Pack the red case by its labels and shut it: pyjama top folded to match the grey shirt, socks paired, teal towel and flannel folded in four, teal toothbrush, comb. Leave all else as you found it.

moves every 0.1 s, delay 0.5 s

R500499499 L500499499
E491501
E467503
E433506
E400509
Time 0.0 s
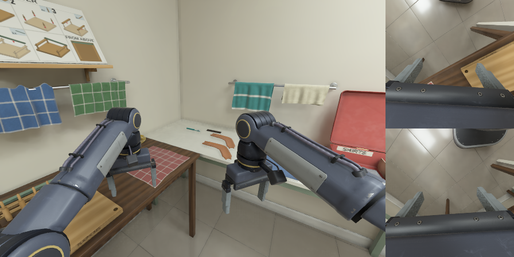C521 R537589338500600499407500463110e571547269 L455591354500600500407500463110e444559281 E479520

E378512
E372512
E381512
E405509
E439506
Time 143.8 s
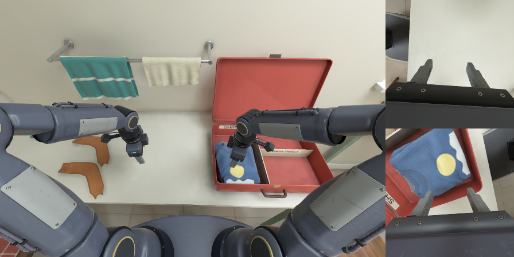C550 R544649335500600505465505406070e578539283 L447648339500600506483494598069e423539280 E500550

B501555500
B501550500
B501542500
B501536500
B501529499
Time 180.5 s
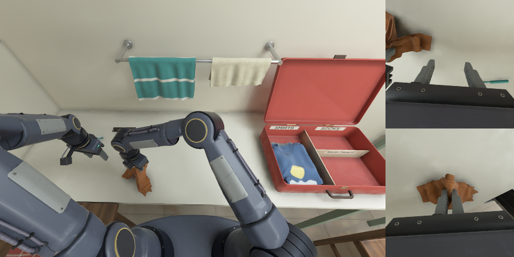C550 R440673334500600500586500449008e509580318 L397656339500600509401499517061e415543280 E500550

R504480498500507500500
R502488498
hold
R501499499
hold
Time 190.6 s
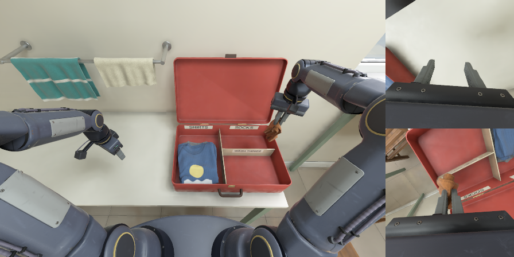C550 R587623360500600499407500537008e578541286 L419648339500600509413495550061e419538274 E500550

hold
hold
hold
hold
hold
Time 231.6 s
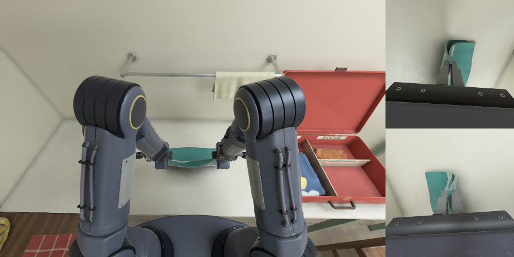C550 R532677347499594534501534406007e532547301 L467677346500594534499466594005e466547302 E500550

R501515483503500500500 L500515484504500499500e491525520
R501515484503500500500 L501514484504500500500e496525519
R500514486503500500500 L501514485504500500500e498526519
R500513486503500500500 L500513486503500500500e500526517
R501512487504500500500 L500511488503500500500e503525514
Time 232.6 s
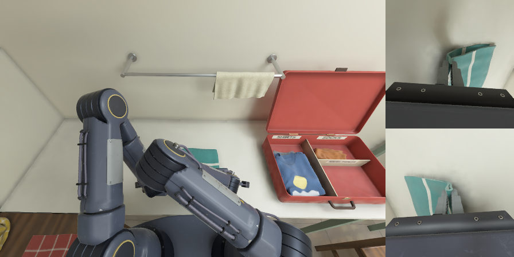C550 R533694330500589546501546411007e484581292 L468694329500589546499454589005e444570325 E500550

L501500498
hold
hold
hold
R501499499501500500519 L501499500501500501521
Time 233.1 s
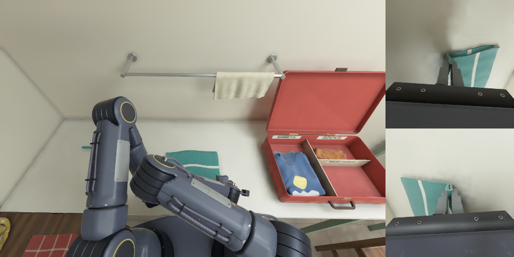C550 R533699326500587550501550413007e478593289 L468699325500587550499450587005e446581330 E500550

hold
hold
hold
hold
hold
hold
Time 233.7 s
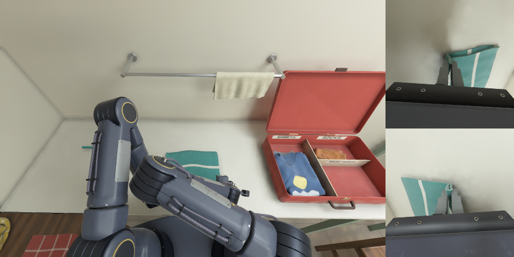C550 R533699326500586550501550414007e478594289 L468699325499587550499450587005e447582331 E500550

hold
R500498496499500500500 L501499495499501500500
R500497493497500500500 L501498492497501500500
R500496491496500500500 L500496491496500500500
R500496491496500500500 L500495491496500500500
R500494492496500500500 L501493491496500500500
R500492493495500500500 L501492493495500500500
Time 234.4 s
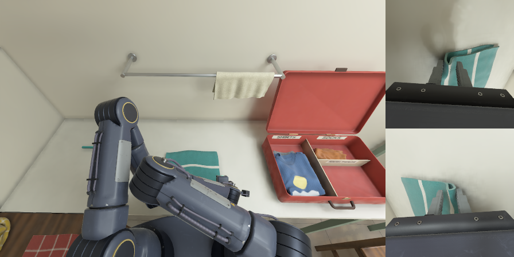C550 R533699326500587550501550413026e478594289 L468699325499587550499450587026e447582331 E500550

R501490496493501501500 L500490496493500500500
R501487499491502501503 L499487499491499501503
R501483502490503501500 L500482502490498501500e499460473
R501479503489503501500 L501478503489499500500e504456466
R501478504488503501500 L500478504488499500500
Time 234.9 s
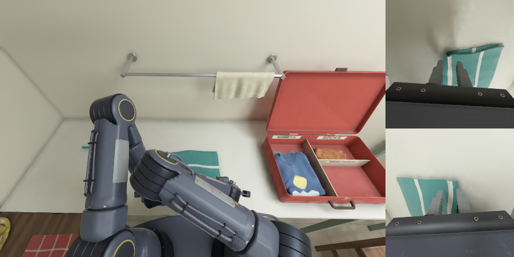C550 R533696322500590544501544410026e480587289 L468696321500590543500457590026e447577329 E500550

R502479506489503501500 L500480504488498500500
R503483507492504501500 L502487502490498499500
R504488507495504500500 L504489506494498499500
R503492505496504500500 L503490510497498499500
R502492504496505500505 L502488511498497499505e563508472
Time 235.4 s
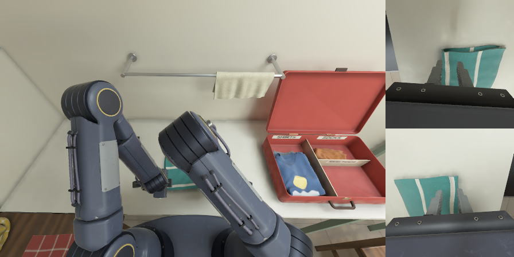C550 R533688322500596526496526404029e499563295 L468688321499596527498473596029e447559316 E500550

R502491505496509501500 L500490511496495500500e545512481
R504490507495513501507 L501490515495493500508e537515487
R506490508495515501500 L504491520495492500500e529516494
R506492507495514501506 L505492522495492500510e521516501
R506493507496513501500 L505493522496493500500e516516504
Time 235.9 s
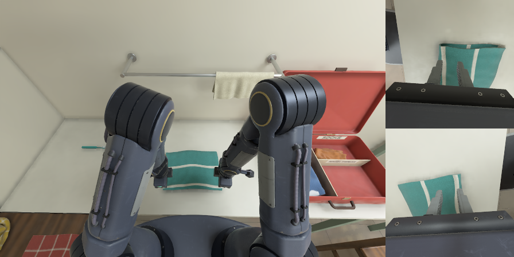C550 R534681326500599514489514402029e540546303 L468681325500599514495486599029e479548297 E500550

R507494507496513501500 L505494522496494500500e511515507
R506496506497511501500 L505496520497495499500e507513509
R505497505497509501500 L504497519498495499500e505512510
R503498503498505501500 L502499512498497500500e502508508
Le500503504
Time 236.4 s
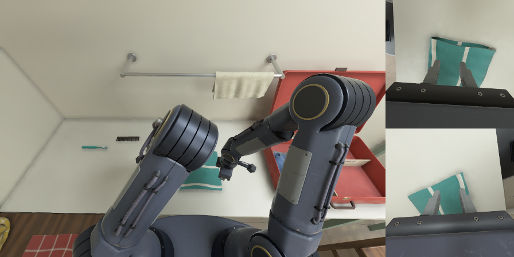C550 R537676330501600505465505406039e560546304 L470676335499600505481495598039e497556292 E500550

hold
hold
hold
hold
hold
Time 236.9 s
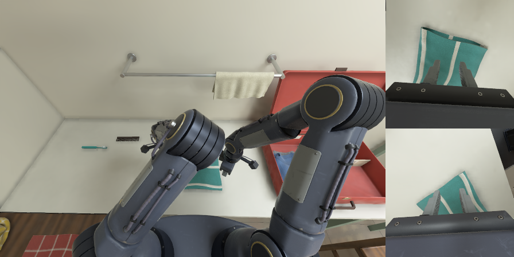C550 R540674333500600500451500413039e566547304 L472675344499600499474500596039e501562295 E500550

R499500500
R498500500
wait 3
Le495497502
Le482488505
Le470481508
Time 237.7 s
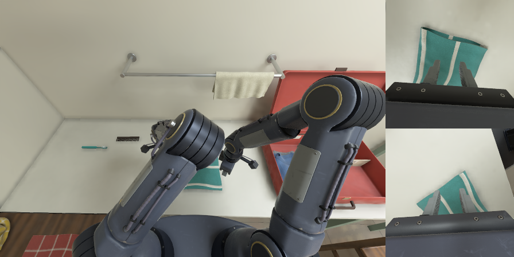C550 R540675333500600500451500413039e566548304 L472675344499600500474500597039e501562296 E500550

Le466481510
Le467484509
Le469488508
Le469490508
L500499499e471492508
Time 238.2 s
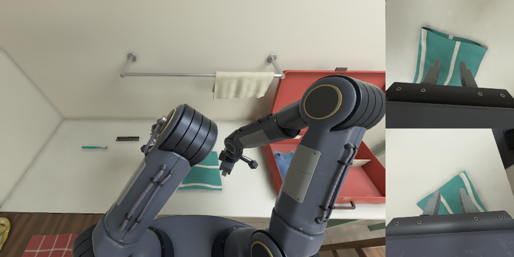C550 R539675333500600500451500413039e565548304 L472675344499600500474500597039e498559296 E500550

R500499499500501500500 L501499500e473494508
R499500498500503500500 L506499503501496500500e487499506
R499500497500506500500 L511500507501493500500
R499500497500507500500 L515500509500491500500
R499500497500508500500 L517500510500490500500
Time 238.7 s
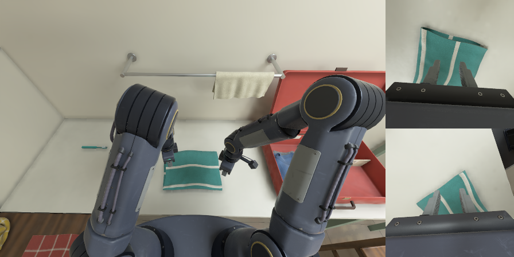C550 R539675333500600500451500413039e566548304 L472675344499600500474500597039e481551301 E500550

R498501496500509501500 L519501510501489500500
R498502496500510501500 L520501511501488501500
R498502496500511501500 L521502513500486501500
R498503496499512501500 L523502513501485501500
R497504496499512501500 L524503513501484500500
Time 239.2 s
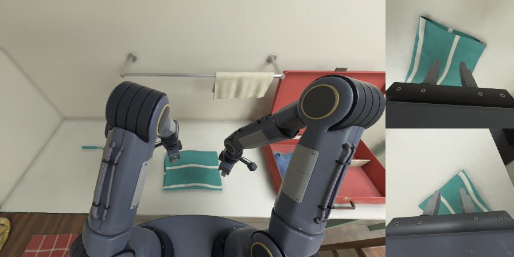C550 R539675332499600500444500417039e565547304 L478675348499600500463500593039e476551303 E500550

R497505495500512501500 L524504513501484500500
R497506495500513501500 L523505513501484501500
R497506496500514501500 L525505512501483501500
R498507496499514501500 L525506512501483500500e523522500
R497508496499514501500 L525507512501483500500e522524500
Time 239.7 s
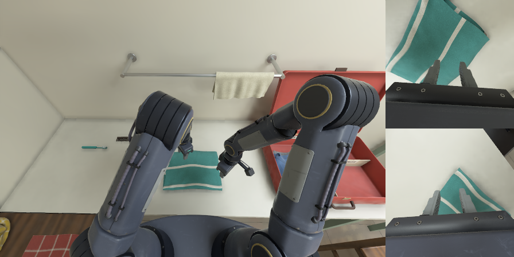C550 R538677331498600499428498431039e562547304 L489676355497600501441498581039e487557303 E500550

R497508496500514501500 L525508510501482501500
R497508496500514501500 L524508509501482501500
R497509496499513501500 L523508508501483500500
R497510496499513501500 L522509508501483500500
R497509496500513501500 L521509506501484501500
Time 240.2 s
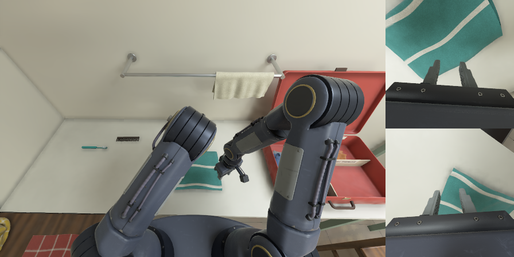C550 R537680329496600499413496451039e559549307 L503679363496600501419496559039e499567303 E500550

R497509496500512501500 L521509505501485501500
R497510497500510500500 L520510504501488500500
R497512498500508500500 L518512504501491500500
R497512498500507501500 L516514504501492500500
R498513498499506501500 L515515503500492500500
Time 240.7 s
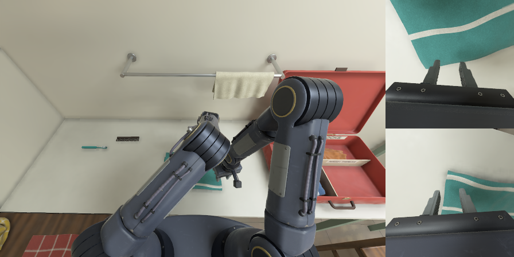C550 R536686327494600499403494475039e554551310 L516684368494600501405494529039e508579304 E500550

R498513497499505501500 L513514502500493500500
R497512498500505500500 L512513501501494500500
R498510498500505500500 L511512501501495500500
R498509498500504500500 L508510501501496500500
L504506500
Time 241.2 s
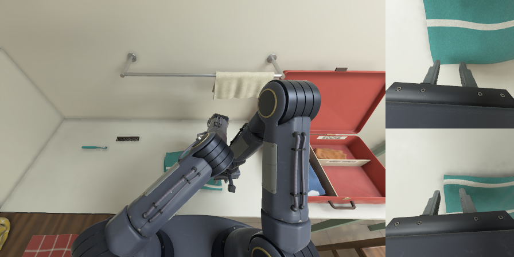C550 R535692326492600500401493491039e550556315 L526691370492600500401492509039e513591305 E500550

R499501499 L501501499500499500500
hold
hold
hold
hold
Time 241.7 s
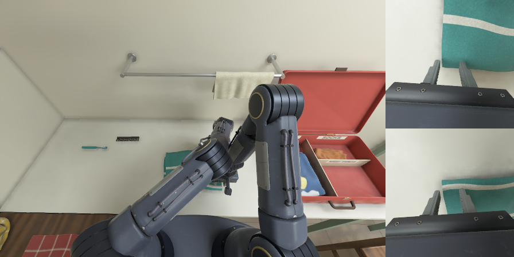C550 R534698325492600500400492500039e547561319 L532698371492600500400492499039e514600306 E500550

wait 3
R498503499500500501500 L498503498
R498507499 L498508497
R499509499 L499510497
R499509499 L499509497e498504503
R499505499 Le497501504
L499501498
hold
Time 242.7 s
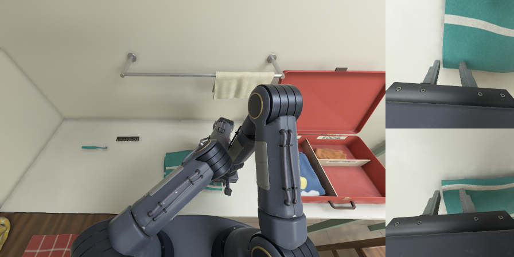C550 R534699325491600500400491500039e547562320 L532698371492600500400492499039e514601307 E500550

hold
hold
R499501499 L499501499
L499502499
R499501499 L499503499
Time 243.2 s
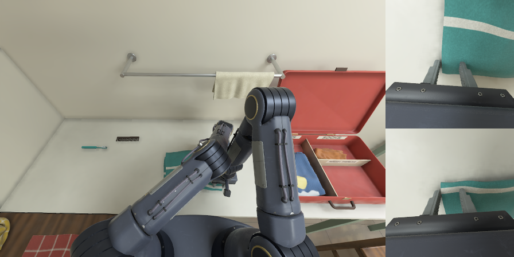C550 R533702325491600500400491500039e546566322 L532702370491600500400491499039e514602307 E500550

R499501500 L499503499
R499502500 L499503499
R499502499 L499503499
R499502499 L498503499
hold
hold
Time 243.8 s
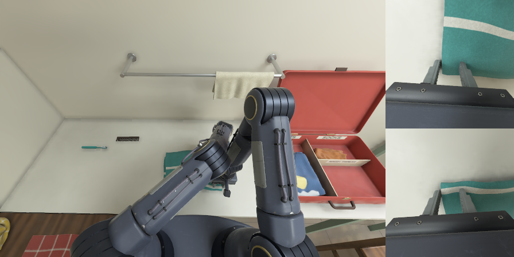C550 R533703325491600500400491500039e546566323 L532703370491600500400491499039e514603308 E500550

hold
R499501499500500500496 L498503499500500500496
R498501499
R497501499500500500490 L497502499500500500490
R497501499 L496502499
R497501499500500499490 L495503499500500499486
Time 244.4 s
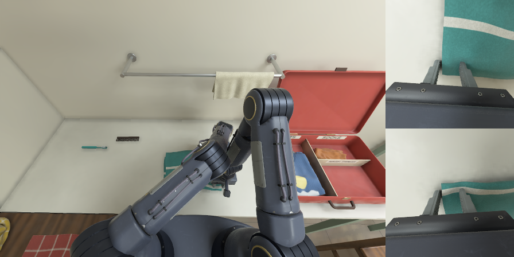C550 R533704325491600500400491500039e546567324 L532704371491600500400491499039e513604308 E500550

L497503499
R498502499500500499494 L497502499500500499493
R497502499
R498501499500499500493 L498503499500500500494
R497502499 L497503499
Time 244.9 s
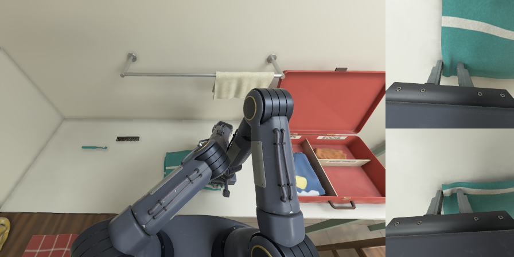C550 R532704325490600500400490500025e546567324 L531704371491600500400491499025e514604308 E500550

R498502499500500500493 L497503498500500500493
R498501499500500499493 L496502498500500499493
R498502499500500499495
R498502499500500499495 L497503499
R498502499 L497502499
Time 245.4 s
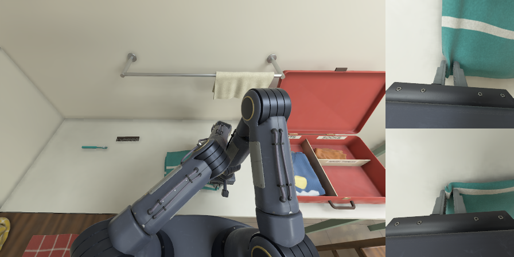C550 R531703325490600500400490499014e545567324 L530703371491600500400491499013e513603308 E500550

R498501499500500500500
hold
R499502499 L498503499
hold
hold
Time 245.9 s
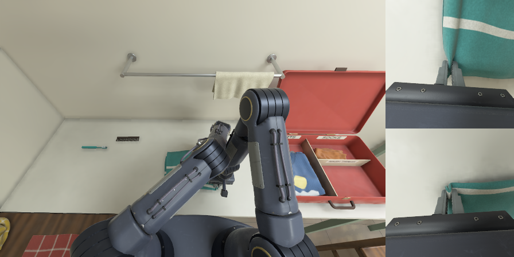C550 R531703325491600500400491499008e543567323 L529703371492600500400492499008e513602309 E500550

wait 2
Le497500503
Le492496507
Le487493511
Le486494512
Le485495513
Le484496513
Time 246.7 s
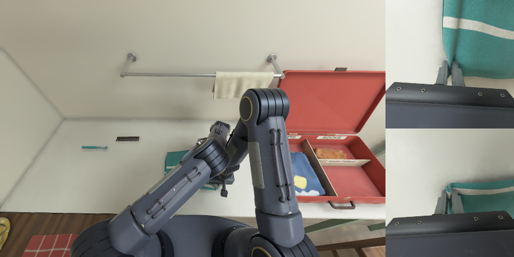C550 R530703325491600500400491499008e543567323 L529703371492600500400492499007e513602309 E500550

Le484497512
Le487499510
hold
hold
R498496499500500498500 L497497498501500499500
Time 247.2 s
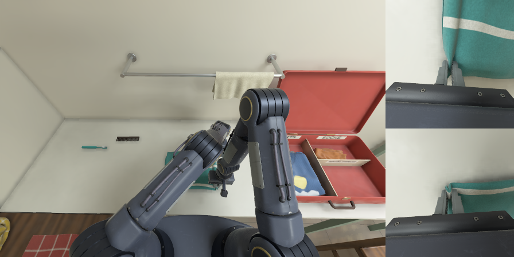C550 R530703325491600500400491499008e543567323 L529703371492600500400492499007e507598314 E500550

R497490499500500497500 L496491498501500498500
R495485498500500496500 L495485498500500497500
R495483498500500496500 L495482499500500496500
R493481499500500495500 L494481499500500495500
R491481499500500494500 L492481499500500495500
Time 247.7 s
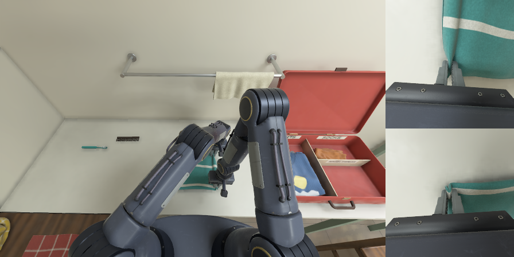C550 R530703325491600500400491499008e543567323 L529703371492600500400492499007e502597317 E500550

R489481499500500494500 L488480499500500495500
R486480499500500494500 L485479499500500495500
R482480499500500493500 L482479499500500494500
R477479499500500493500 L478479499500500493500
R473481499500500493500 L473481498500500493500
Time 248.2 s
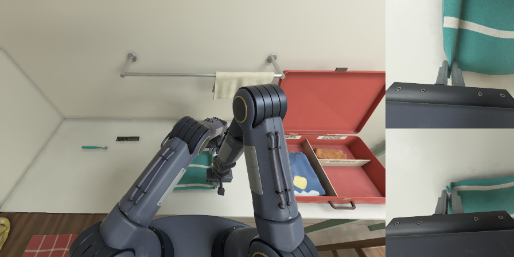C550 R528696325498600500400498499008e536559316 L527696370498600500400498499007e498587317 E500550

R471484499500500493500 L471483498500500493500
R469487498500499493500 L469485498500500493500
R469488498500499493500 L468488498500500493500
R480493499 L480493498
R493498499 L493497499
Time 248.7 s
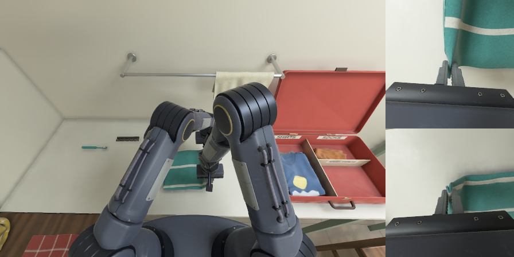C550 R520685325509600500400509499008e523552303 L518685370509600500400509499007e486574318 E500550

hold
R501500499500500500500
hold
R500499499500500499500
L501500499
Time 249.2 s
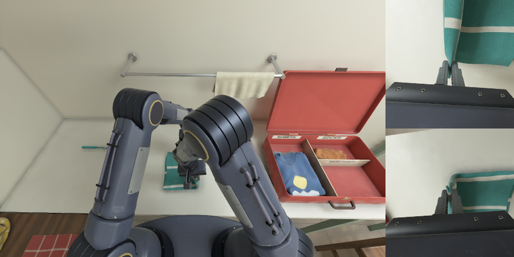C550 R506678325521598501402521499008e511551292 L504678369520598501402520499007e470565319 E500550

hold
L501500500
hold
hold
hold
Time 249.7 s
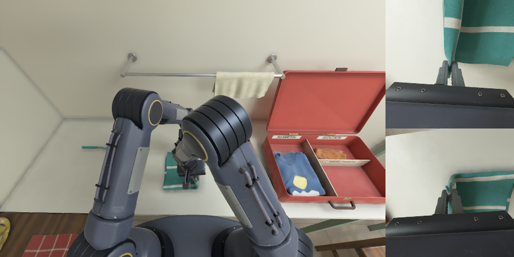C550 R505678325521598500402521499008e510551292 L504678369520598501402520499007e469565319 E500550

hold
R493500499500500498500 L493499499500500498500
R486501499500500497500 L486500498500500496500
R480502499500500496500 L479501498500500495500
R477502499500500495500 L477502499500500495500
R476504499500500494500 L476503499500500494500
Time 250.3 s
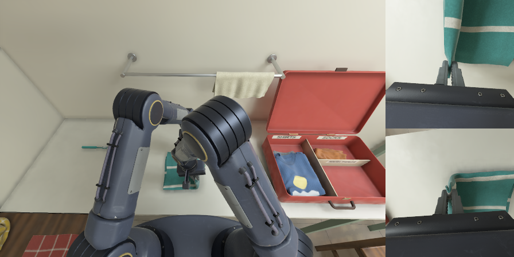C550 R505678325521598500402521499008e510551292 L504679370520598501402520499007e469565319 E500550

R474506499500500494500 L474505498500500493500
R472507498500500494500 L472507498500500493500
R473508498500500493500 L473508498500500493500
R472512498501500493500 L472511498499500492500
R474515499501500493500 L474514498500500492500
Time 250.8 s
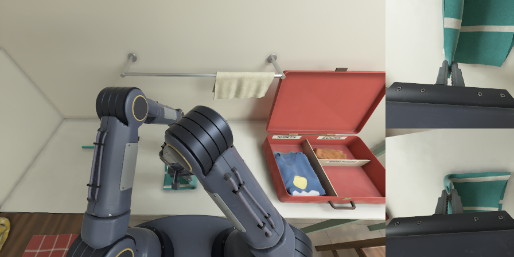C550 R496679325528596500404527499008e504555290 L495680369527596501404527499007e460565320 E500550

R477516499500500493500 L477516498500500493500
R482517498500500493500 L481517498500500493500
R486518499500500494500 L486518499500500493500
R490517499500500494500 L489518499500500494500
R493516499500500495500 L493517498500500495500
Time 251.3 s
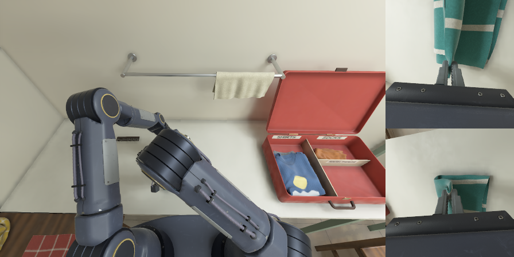C550 R481685324539592500408539499007e490567287 L480685369540592500408540499006e440569323 E500550

R495514499500500496500 L495515498500500496500
R498508499 L498508499
L500502499
hold
hold
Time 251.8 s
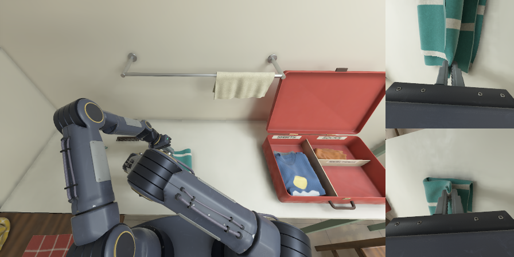C550 R473694324551586500414551499007e481583287 L471695368551586500414551499006e425580325 E500550

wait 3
R502499500
hold
R502499499
hold
hold
R500499499501500499517 L502498499501500500517
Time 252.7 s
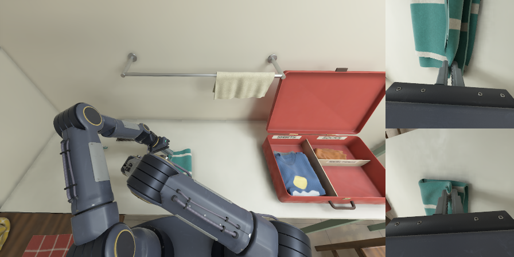C550 R472697324553585500415553499007e479589287 L470698368553585500415553499006e421584326 E500550

L502498500
L501498500
hold
hold
hold
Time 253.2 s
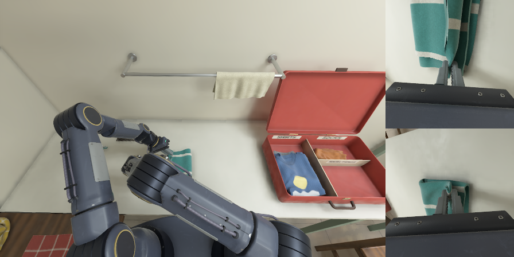C550 R472697324553585500415553499007e479589287 L470698368553585500415553499006e421584326 E500550

hold
hold
hold
hold
hold
hold
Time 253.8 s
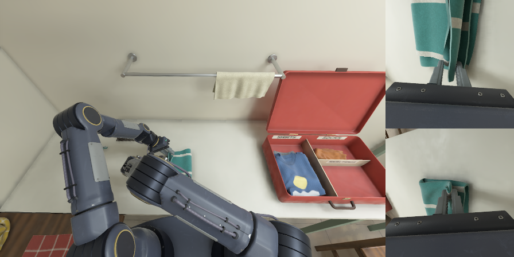C550 R472697324553585501415553499007e479589287 L470697368553585501415553500023e421584325 E500550

hold
R492499500 L492499499500500501500
R484499500500500501500 L484499499
R482500499 L480499499500500501500
R484499499500500502500 L483499499500500502503
R490494499500500505500 L490494499500500505500
R496486499500500508504 L496486499500500508504
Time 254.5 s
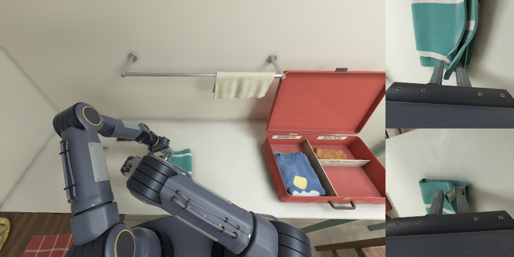C550 R471697324553585500415553499024e479589287 L470697368553585501415553500023e421584325 E500550

R501477499500500510500 L502476499500500511500
R504473499500499512508 L504472499500500513509
R511479499500499515500 L511479499500500514500
R519488500500500516505 L519488499499500516505
R530494500500501516500 L531494499499500517500
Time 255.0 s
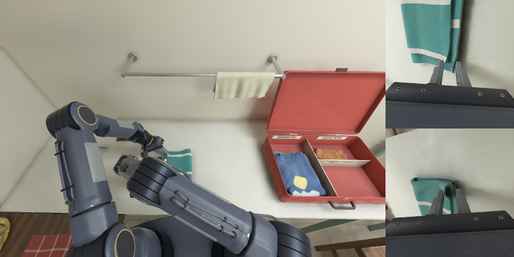C550 R464695324549587500413549499024e478591287 L462696368549587501413549499023e419582323 E500550

R538495500500500516504 L540495500500500517504
R542496500500500516500 L543496499501500516500
R541497500500500516503 L541498499500500516500
R535498500500500514500 L535499499500500514500
R526501500500500511500 L527502499501500512500
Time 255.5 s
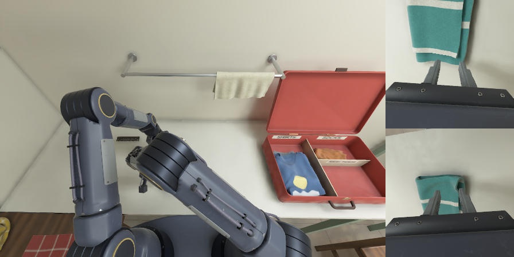C550 R469686324525597500403525499037e489570288 L467686368525597500403525499037e439567322 E500550

R519509500500500508500 L520509498500500509500
R514517500500500506500 L516517498500500506503
R510521500500500504500 L511521498500500504500
R507519500500500503500 L508519499500500503500
R505511499 L504511498
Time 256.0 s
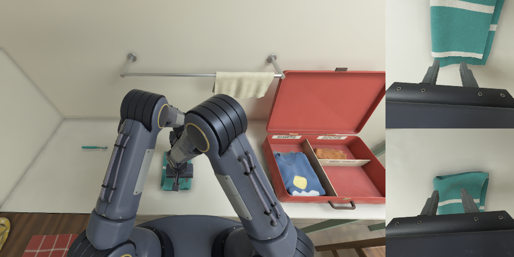C550 R488685325497600500400497499044e511555299 L487685368497600500400497499041e473567319 E500550

R502503499 L502503499
hold
hold
hold
hold
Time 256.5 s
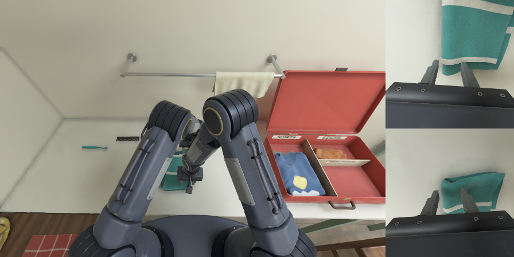C550 R495694325488599500401488499044e520560310 L494694368487599499401487499044e487576319 E500550

hold
L499499499
hold
hold
hold
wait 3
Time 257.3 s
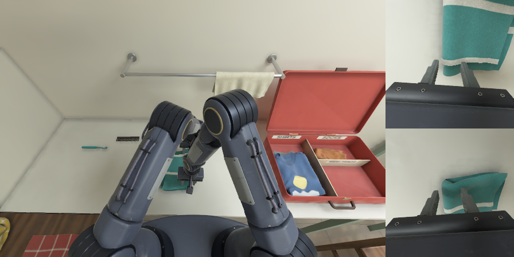C550 R495694325488599500401488499044e520561311 L494694368487599499401487499044e487576319 E500550

hold
hold
R500504499 L500504498
R500508498 L499508498
R499512498 L499511498
R499513498 L500513498501500499500
R500512498500500501500 L500512498
R500509498 L500509497
R500506498 L500505498
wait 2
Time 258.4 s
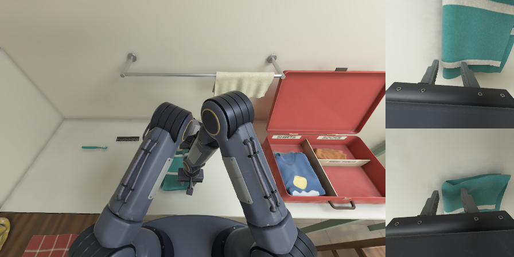C550 R495697325488599500401488499044e519563313 L494697367487599499401487499044e487578320 E500550

hold
L500500499
R500501499 L500501499
L500502499
R500501499
